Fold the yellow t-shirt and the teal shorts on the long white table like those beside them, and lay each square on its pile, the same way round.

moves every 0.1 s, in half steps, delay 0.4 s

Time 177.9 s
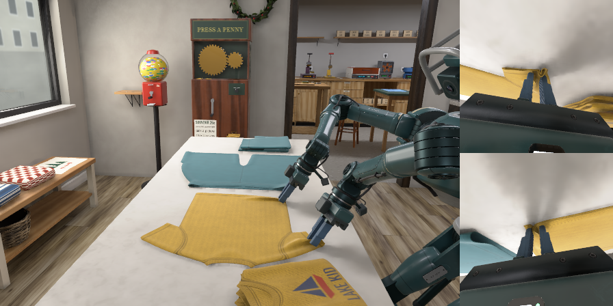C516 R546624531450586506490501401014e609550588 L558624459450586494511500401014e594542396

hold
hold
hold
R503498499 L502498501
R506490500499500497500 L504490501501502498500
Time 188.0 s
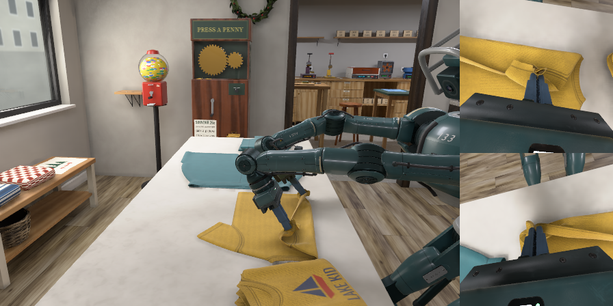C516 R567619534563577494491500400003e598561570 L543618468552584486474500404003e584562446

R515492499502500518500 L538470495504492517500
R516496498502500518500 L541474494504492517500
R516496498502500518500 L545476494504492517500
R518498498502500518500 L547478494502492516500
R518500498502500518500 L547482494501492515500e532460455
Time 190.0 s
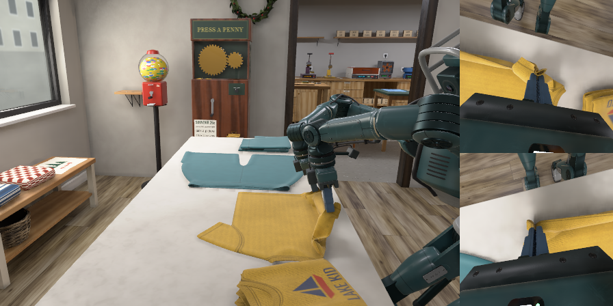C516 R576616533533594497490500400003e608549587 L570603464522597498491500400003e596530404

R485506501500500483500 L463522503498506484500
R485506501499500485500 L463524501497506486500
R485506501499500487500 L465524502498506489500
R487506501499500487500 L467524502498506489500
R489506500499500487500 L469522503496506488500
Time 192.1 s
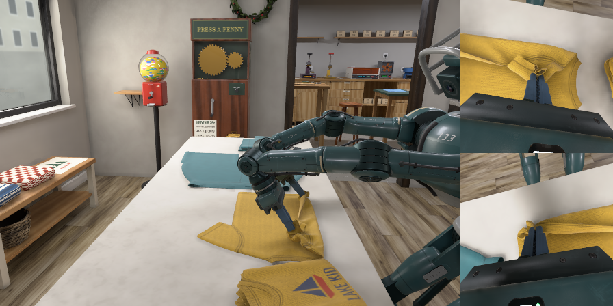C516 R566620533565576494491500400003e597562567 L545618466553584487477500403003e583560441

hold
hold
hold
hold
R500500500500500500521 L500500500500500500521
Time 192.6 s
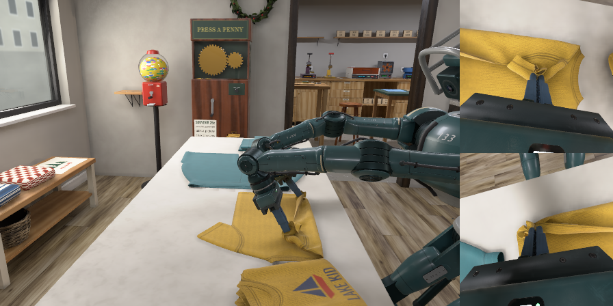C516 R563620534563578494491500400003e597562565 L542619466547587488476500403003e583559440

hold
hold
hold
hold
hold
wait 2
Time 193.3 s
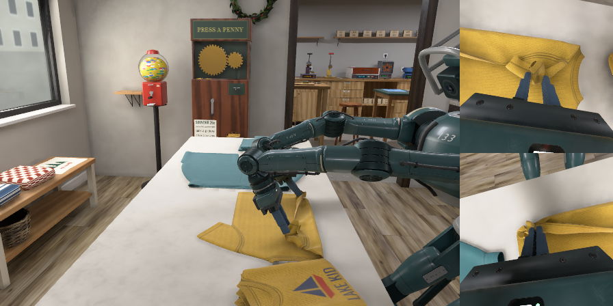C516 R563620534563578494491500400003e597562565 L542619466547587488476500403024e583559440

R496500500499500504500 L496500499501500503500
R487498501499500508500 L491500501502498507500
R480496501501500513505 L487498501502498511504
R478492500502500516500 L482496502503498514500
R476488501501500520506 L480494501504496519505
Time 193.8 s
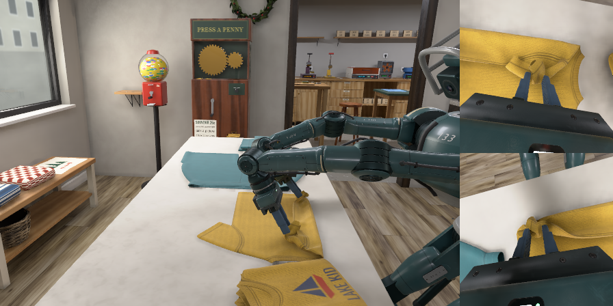C516 R563620534563578494491500400024e597562565 L542619466547587488476500403024e583559440

R473486503502500522500 L478492502505496521500
R475482503502500522503 L478486502505498519503
R475476503501500524500 L478484502505498519500
R478472502501502524503 L478478502503496520504
R480468501501500524500e513462518 L478470500503496520500
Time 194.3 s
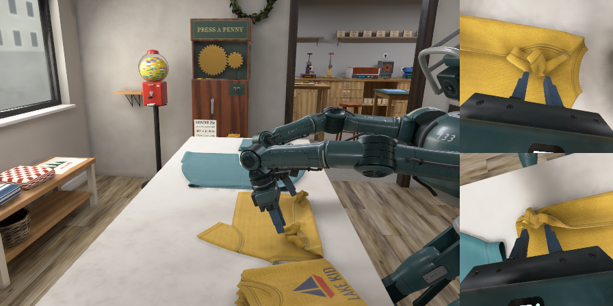C516 R558618534551586495491500400033e597559567 L538618467535593492479499402031e583555436

R482464502502500522500 L482464502504498519500
R484462502503500520500 L482460502504498517500
R487466501502500518504 L484460502503498514504
R491470501501500515500 L489466500502498511500
R494478500500500511500 L494476500501498509500
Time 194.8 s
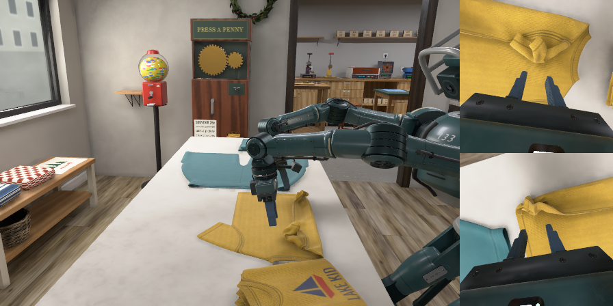C516 R552612535532595497491500400039e600551571 L532613467520598496481500402038e584548429

L496488500
hold
hold
hold
hold
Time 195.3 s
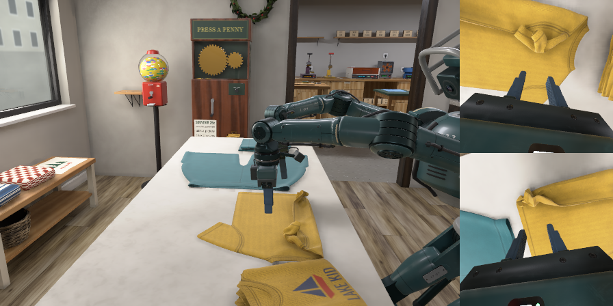C516 R549603535517599498490500400043e603544575 L529603467507600499483500401042e586541425

R507500494500496500497 L509500499500494500497
R511500489501494503500 L520500497502486501500
R515500484500492504497 L527500496501482503500
R517500483500490504493 L529500496501480503494
R518502481500490504500 L529500496501478503500
R517502479500488504496 L532500495501476503495e515474472
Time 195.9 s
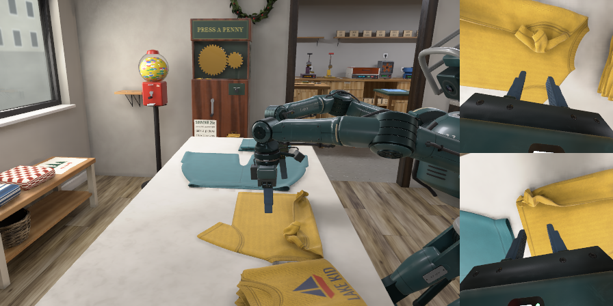C516 R549603535517599499491500400040e603544575 L529604468507600498485500401039e586541425

R519502477500486504500 L536502495501474503500e516474474
R521504478502486505495 L536502495501472503496e517478472
R521506480502486505500 L536504495501470503500
R519504479500486504495 L534502496501468503494
R519506479500486506500 L534504496501468503500
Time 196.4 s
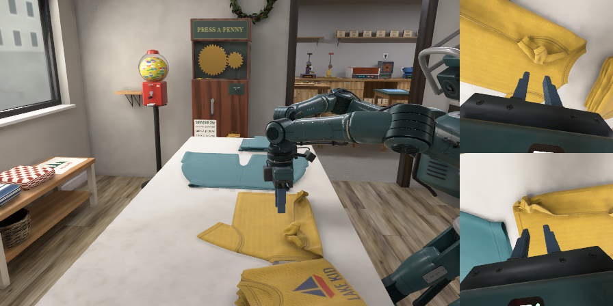C516 R553604530513599501501501400029e604542576 L537604466504600501505500400028e590535416

R519508479502484507494 L534504496501468503495e514490475
R518508481502484505500 L531506497500466504500e511498472
R515508482502484507496 L529506496500464504496e508504473
R513508488502482507500 L525506497503464503500e510498480
R512508490500482506493 L520506497503466503493e511492489
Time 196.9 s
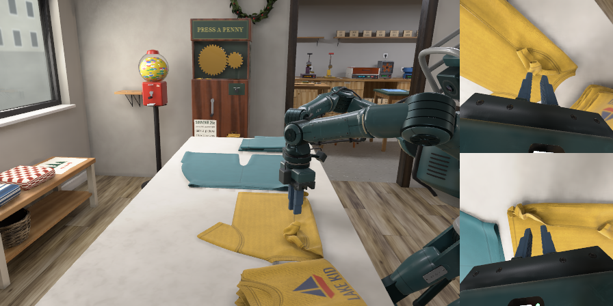C516 R558605524508600503513502401019e605541577 L546604465501600502530502405018e594529409

R510510491500484506500 L516508498500466504500e506498490
R508510495502484505500 L513510499500466504500e501508487
R505512498501486503500 L511510500501468503500
R505512498501488503500 L507510498502474501500
R504514500502488501500 L504512500502478501500
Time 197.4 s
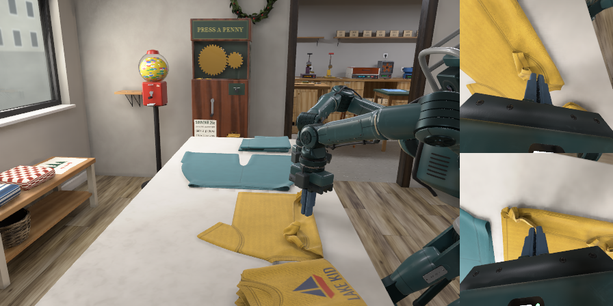C516 R563607520501600505528505404003e605540577 L554606464497600503559504419003e597528403

R503514499500490500500 L504516500501478498500
R502516501500490500500 L504518500501480498500
R502516501500490500500 L502520501502482501500e495514496
R503516499500492500500e499502497 L503520499502484501500e492520493
R503518499501492498500 L503520499501484498500e491520495
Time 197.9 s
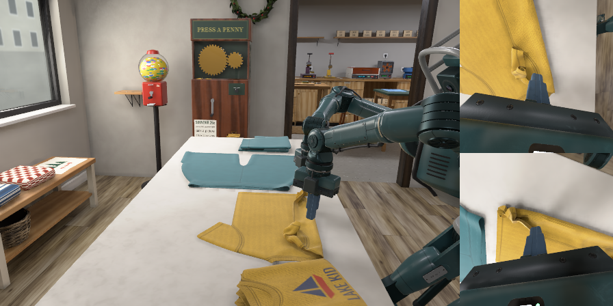C516 R565610519496600506542507409000e605541577 L557609464493600503580507441000e598529402

R500516500501492498500 L500518500500486500500
R500516500500494500500 L500518500502486501500
R500512500500496500500 L502516501502488501500
R500510500500496500500 L500514500500490500500
R500506500500496500500 L500508500
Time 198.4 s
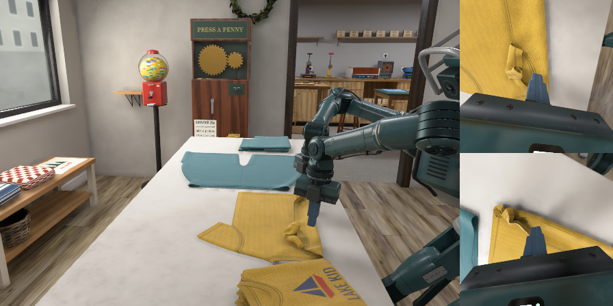C516 R565614519496600506549507413000e605542577 L558614464494600502589507455000e596533401

hold
hold
hold
R499506502 L500506500
R499512502 L500512500
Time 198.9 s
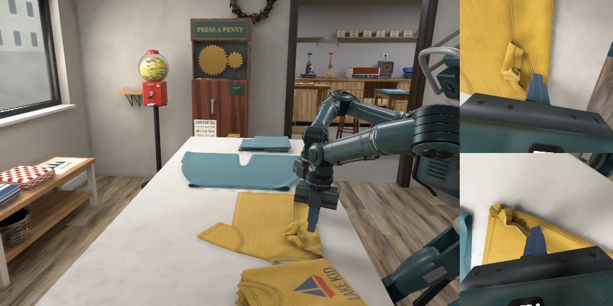C516 R565618518496600506553507416000e604544577 L558618464493600502593507465000e595534402

R499516502 L500518500
R501518503 L500520500
R501520503 L500520500
R499520502 L500518500e494516498
R499518502 L500518500e494522493
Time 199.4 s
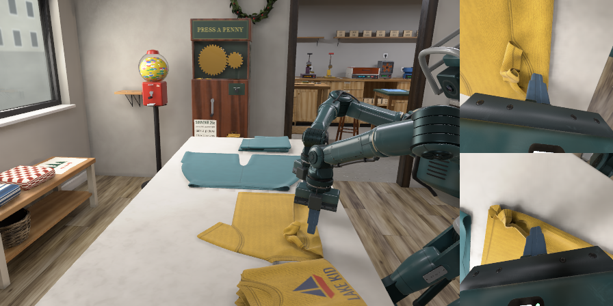C516 R565620519496600506554507416000e604545578 L558620464493600502593507465000e595535402

R499516502 L498514499e494520493
hold
L500504500
hold
hold
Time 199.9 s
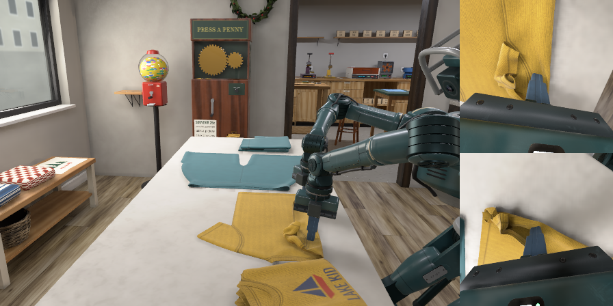C516 R565625519496600506554507416000e603547578 L558625464494600502593507465000e593538401

R498504506500500500513 L495504502500500500513
R495504509500500500520 L490502503500500500520
R494504510 L490502503
R497504507500500500522 L493504502501500498519
R497504507 L492504503
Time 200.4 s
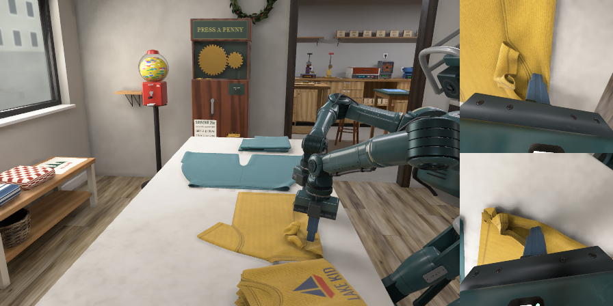C516 R565625519496600506554507416000e603547578 L558625464493600502593507465000e593540401

R495504509501500498513 L492504503500500500511
R494504510 L490504503
R495504509500500500511 L490504503498500499511
R492504510 L488504504
R494504510500500500511 L490504505500500500511
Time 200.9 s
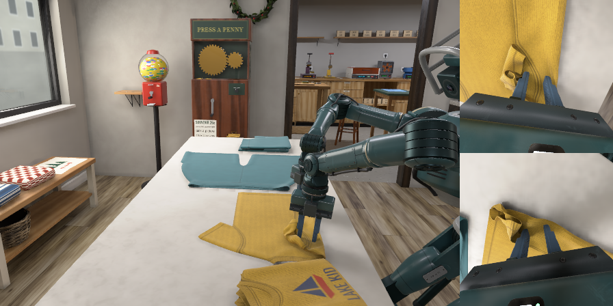C516 R564625522496600506553507416034e604548579 L555625465494600503593507465034e592540402

R494504510 L488502504
R495504509502500501511 L490504505500500500511
R492504510 L490504505
R494504510501500498511 L490504503500500500511
R493504512 L488502504
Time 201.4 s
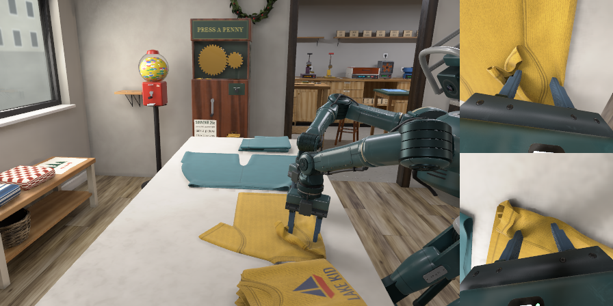C516 R562624524496600505553507416059e605548581 L552625466494600502594507465059e591541404

R494504510502500501511 L490504505500502500510
R494502510 L488502504
R494504510502500501511 L490504503500500500511
R492504510 L488502504
R494504510500500500511 L490502505499500502511
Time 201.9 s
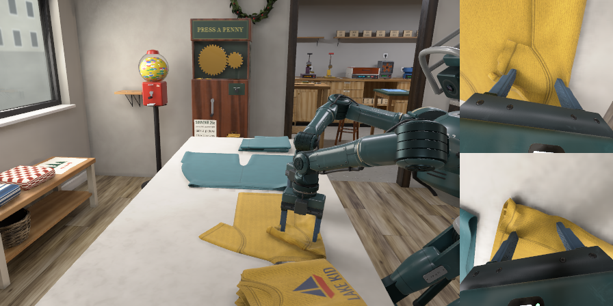C516 R561624527497600505553506416083e605548582 L550624467494600502594506465083e590542406

R494504510 L488502504501500503500
R495504509 L490504505
R495504509 L492504503
R495504507 L495502502
hold
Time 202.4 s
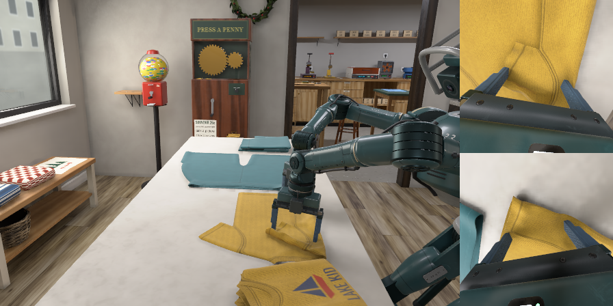C516 R559624530496600505553506416109e606549583 L547624468494600502593506465108e589543408

L497504501
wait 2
R499494502502502501500 L497494501500500500497
R499486502501506498496 L497486501
R499480502499508497500 L497478501
R500474500496508499497 L500476500
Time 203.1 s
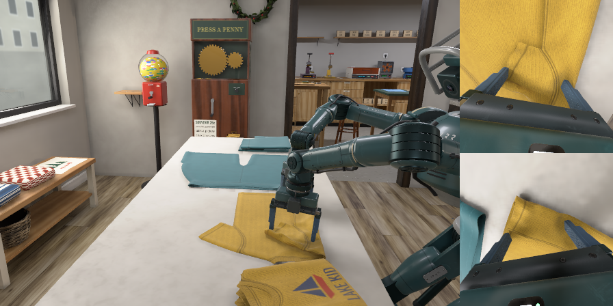C516 R558624531496600505553506416109e606549583 L546624468494600502593506465108e589543409

R500472500496508499500 L500474500
R500474500496510499500 L500474500500500500496
R500478500496510499500 L498476499
R500480500494512498494 L497480501500500500496
R500486500496518499500e504488500 L497486501500502500500
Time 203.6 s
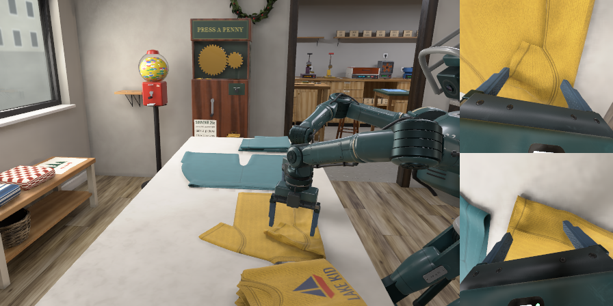C516 R558620531498600504549504413103e607548584 L545620468494600502593506465105e589542408

R499492502498526499495 L497490501500504500496e503492503
R499494502500530500500 L496494499500504500500
R499492502500532500496 L496494500498504499495
R500494500500534500500 L497494501498506499500
R497494501500536500495 L496494500501506498495
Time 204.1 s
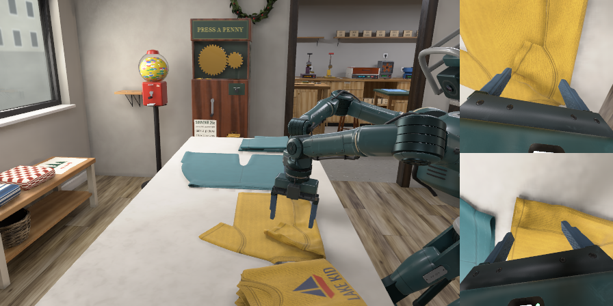C516 R558614531499600500536500407093e608545585 L545614469494600502593506464093e590539408

R499494504500536500500 L496494500501504498500
R499494504500536500495 L495494502498504499495
R499496504500536500500 L495494502498506499500
R498496506500538500495 L493494502500506500495
R498494506500538500500 L491496501501504498500
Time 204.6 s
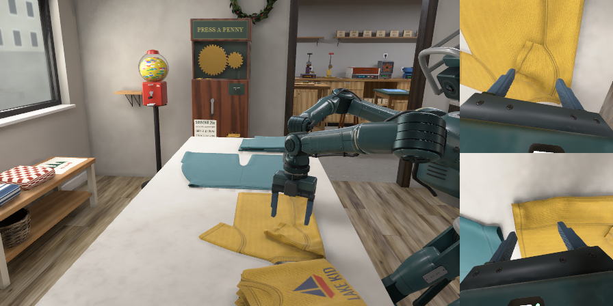C516 R558612531500600500504500400083e609543585 L543612468495600502591505460083e590539409

R497494507498538499495e504488500 L491496501499504497496
R497496507498538499500 L491496501498506499500
R495496507500538500496 L491496501500506500495
R495494507500538500500 L490496503500506500500
R497494507500538500495 L490496503498506499495
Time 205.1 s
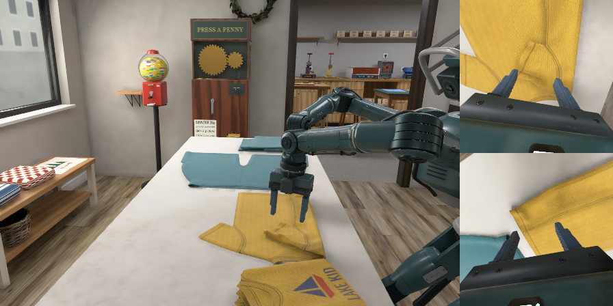C516 R557611533500600500473500404073e609542585 L542611469496600502590505456073e590539410

R496496509500538500500 L489496502499506497500
R496498511500538500495 L489496502501504498495
R496498511500538500500 L489498502500504500500
R496498511500536500495 L489498502498506499496
R496498511500536500500 L489498502498506499500
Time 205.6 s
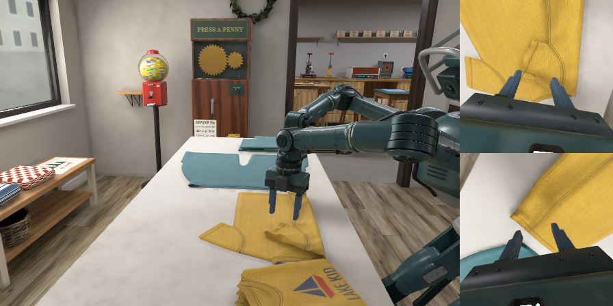C516 R556609535500600500440500420059e610540585 L539610469497600501587503451059e589540413

R494498510500536500496 L489498502500504500495
R494498510500534500500e503490499 L488498504500504500500
R496498511500532500496 L486498503501506498496
R496498511499532502500 L488500504
R496500511500532500497 L489500502498504499497
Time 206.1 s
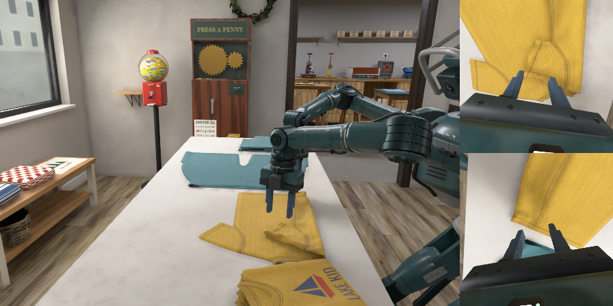C516 R555609538500600500414500449045e611539585 L536609470498600501584502446046e588541415

R496500511500530500500 L489498502498504499500
R496500509500526500497 L489500502500504500497
R495500509500526500500 L489500502500504500500
R495500509500524500497 L489500502500504500497
R496500509500522500500 L490500503
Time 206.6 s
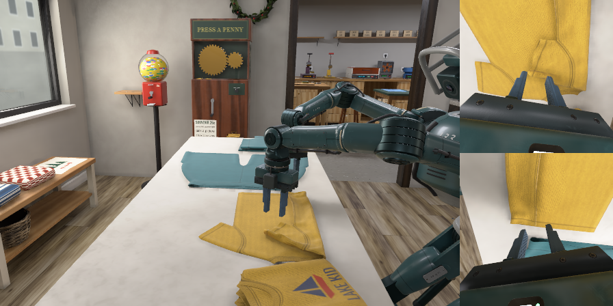C516 R554608541500600500403500477038e612537586 L533609471499600500582501443038e586542418

R496500509500520500500 L491500501498502499500
R497500507500518500500 L493500502498504499500
R497500507500516500500 L493500502
R499498504500510500500
R499500502500504500497 L497500501500500500497
